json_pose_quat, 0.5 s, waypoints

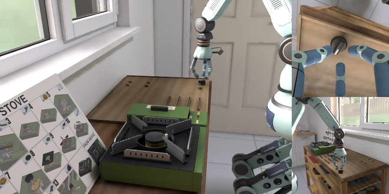R 338 -173 59, 1 1 -100, 19 98 1, 31, tips 0 -23 146, 20 12 146, -20 12 146. Base. Camera 292 1243 497, 22 -90 -37, -97 -22 -3
{"arm": {"position": [0.338, -0.173, 0.059], "rotation": [0.004, 0.096, 0.995, 0.004], "gripper": 0.031, "thumb": [0.000, -0.023, 0.146], "index": [0.020, 0.012, 0.146], "middle": [-0.020, 0.012, 0.146]}, "base": [0.000, 0.000, 0.000]}

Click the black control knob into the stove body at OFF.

{"arm": {"position": [0.338, -0.173, 0.037], "rotation": [0.001, 0.093, 0.996, 0.001], "gripper": 0.018, "thumb": [0.000, -0.016, 0.146], "index": [0.014, 0.008, 0.146], "middle": [-0.015, 0.008, 0.146]}}
